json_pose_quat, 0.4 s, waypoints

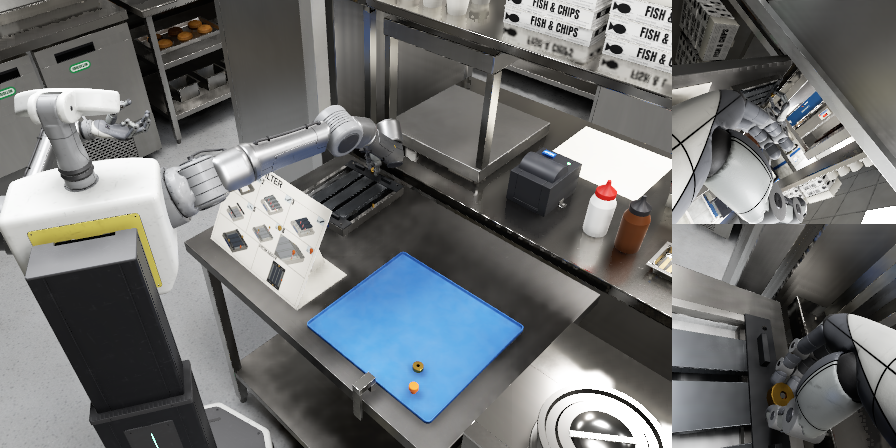R 567 -779 922, -1 0 -100, 100 1 -1, 19, tips 16 33 134, 26 67 135, 6 68 134, -11 43 68. L 700 -58 1210, -7 -78 62, 2 63 78, 50, tips 13 -17 134, 26 -84 135, 7 -84 135, -11 -44 71. Base. Camera -1048 -313 2113, 75 -15 -65, -23 -97 -5
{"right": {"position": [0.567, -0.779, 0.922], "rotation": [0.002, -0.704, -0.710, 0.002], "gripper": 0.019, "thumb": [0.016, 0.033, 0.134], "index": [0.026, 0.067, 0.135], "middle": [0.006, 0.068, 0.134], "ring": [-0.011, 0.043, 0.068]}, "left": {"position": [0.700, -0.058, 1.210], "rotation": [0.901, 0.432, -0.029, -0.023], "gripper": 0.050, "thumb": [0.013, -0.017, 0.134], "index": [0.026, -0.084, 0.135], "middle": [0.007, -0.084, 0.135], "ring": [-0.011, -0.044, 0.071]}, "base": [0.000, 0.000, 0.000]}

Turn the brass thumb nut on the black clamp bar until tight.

{"right": {"position": [0.568, -0.779, 0.924], "rotation": [-0.002, -0.910, -0.414, -0.002], "gripper": 0.003, "thumb": [0.017, 0.050, 0.128], "index": [0.025, 0.057, 0.132], "middle": [0.006, 0.061, 0.132], "ring": [-0.011, 0.044, 0.064]}, "left": {"position": [0.700, -0.057, 1.210], "thumb": [0.013, -0.018, 0.134], "index": [0.026, -0.085, 0.135], "middle": [0.007, -0.085, 0.135]}}
